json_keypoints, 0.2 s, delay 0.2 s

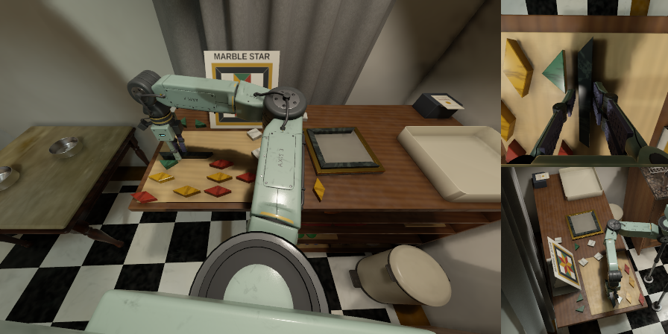R 638 322 837, 0 0 -100, 99 10 0, 30. Base. Camera 231 7 1303, 61 6 -79, 10 -100 0
{"arm": {"points": [637.9, 322.0, 956.7, 612.9, 319.4, 836.7, 662.7, 324.6, 836.7]}, "base": [0.0, 0.0, 0.000]}

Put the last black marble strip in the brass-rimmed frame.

{"arm": {"points": [638.0, 321.9, 956.6, 627.9, 320.9, 836.6, 647.8, 322.9, 836.6]}}
